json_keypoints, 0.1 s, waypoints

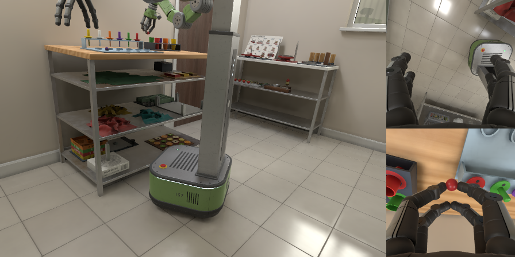R 518 -387 996, 33 -7 -94, 24 97 1, 15, tips 18 -13 147, 18 18 147, -18 7 144, -18 -8 144. L 333 505 987, 0 0 -100, 0 -100 0, 126, tips 18 74 147, 18 -74 147, -18 -74 147, -18 74 147. Base. Camera -342 1299 962, 25 -91 -34, -95 -29 7
{"right": {"points": [477.9, -378.4, 1108.7, 513.9, -404.1, 995.8, 522.1, -370.5, 996.0], "thumb": [18.4, -12.9, 146.8], "index": [18.4, 17.7, 146.8], "middle": [-18.4, 6.6, 144.3], "ring": [-18.4, -7.5, 143.9]}, "left": {"points": [333.0, 504.8, 1106.7, 332.9, 431.5, 986.9, 332.8, 577.6, 986.6], "thumb": [18.4, 74.0, 146.6], "index": [18.4, -74.1, 146.5], "middle": [-18.4, -74.1, 146.5], "ring": [-18.4, 74.1, 146.5]}, "base": [0.0, 0.0, 0.000]}

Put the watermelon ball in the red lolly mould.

{"right": {"points": [479.4, -479.5, 1112.3, 517.1, -499.5, 999.6, 522.1, -480.1, 999.7], "thumb": [18.4, -6.1, 144.8], "index": [18.4, 7.9, 143.7], "middle": [-18.4, 5.1, 143.7], "ring": [-18.4, -6.3, 143.3]}, "left": {"points": [333.0, 504.3, 1106.9, 332.9, 431.1, 987.0, 332.9, 577.2, 986.8]}, "base": [-0.2, 0.0, 0.000]}
